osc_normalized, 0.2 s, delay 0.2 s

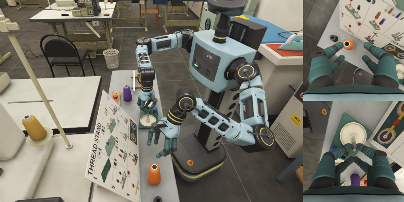R 456 -4 101, 3 1 -100, 99 12 3, 7, tips 19 -10 131, 19 13 131, -19 5 130, -19 -5 130. L 542 301 191, 47 6 -88, 13 -99 0, 46, tips 19 31 131, 19 -31 131, -19 -31 131, -19 31 131. Base. Camera 725 631 754, -32 -68 -66, -91 42 1

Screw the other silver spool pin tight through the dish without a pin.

[-0.034, 0.031, -0.007, -0.005, 0.001, -0.679, 1.00, 0.000, 0.000, 0.000, 0.000, 0.000, 0.000, 0.000, 0.000, 0.000, 0.000, 0.000, 0.000, 0.000, 0.000, 0.000, 0.000, 0.000, 0.000, 0.18, 0.000, 0.000, 0.000, 0.000, 0.000, 0.000, 0.000, 0.000, 0.000, 0.000, 0.000, 0.000, 0.000, 0.000, 0.000]
